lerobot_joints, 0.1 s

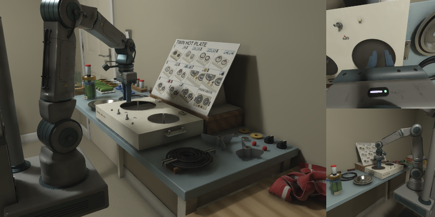R joints -15 3 17 115 -1 63 32, 387 198 97, 0 -1 -100, -1 100 -1, 22. Torso joints 379. Base. Camera -83 -899 412, 49 82 -29, 86 -51 0
{"j1.pos": -14.6, "j2.pos": 2.7, "j3.pos": 17.4, "j4.pos": 114.8, "j5.pos": -1.3, "j6.pos": 62.9, "j7.pos": 31.9, "grip.pos": 20, "t1.pos": 379.1, "forward.pos": 0.0, "left.pos": 0.0, "turn_left.pos": 0.0}

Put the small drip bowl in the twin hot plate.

{"j1.pos": -20.2, "j2.pos": 7.7, "j3.pos": 21.3, "j4.pos": 109.4, "j5.pos": -3.0, "j6.pos": 64.0, "j7.pos": 41.6, "grip.pos": 20, "t1.pos": 379.1, "forward.pos": 0.0, "left.pos": 0.0, "turn_left.pos": 0.0}
